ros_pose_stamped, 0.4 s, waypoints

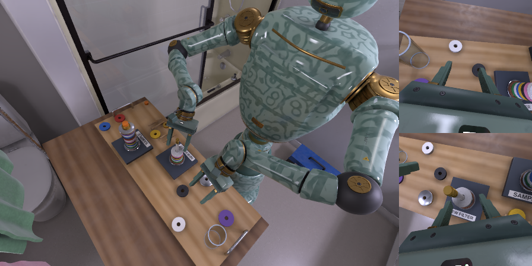R 472 -144 947, 47 26 -84, 47 -88 -1, 62. L 530 51 940, 67 -10 -74, -16 -99 -2, 62. Base. Camera 734 177 1597, -46 -38 -80, -74 67 11
right_pose: {position: {x: 0.4721, y: -0.1436, z: 0.9466}, orientation: {x: -0.932, y: -0.232, z: -0.269, w: 0.070}}
right_gripper: {position: 0.0624}
left_pose: {position: {x: 0.5305, y: 0.0511, z: 0.9404}, orientation: {x: 0.928, y: -0.081, z: 0.362, w: 0.021}}
left_gripper: {position: 0.0620}
base: {forward: 0.0000, left: 0.0000, turn_left: 0.000}

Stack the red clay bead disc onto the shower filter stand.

right_pose: {position: {x: 0.4657, y: -0.2325, z: 0.9571}, orientation: {x: -0.960, y: -0.047, z: -0.276, w: 0.016}}
left_pose: {position: {x: 0.5303, y: 0.0508, z: 0.9405}, orientation: {x: 0.928, y: -0.081, z: 0.362, w: 0.020}}
base: {forward: 0.0001, left: -0.0001, turn_left: 0.000}
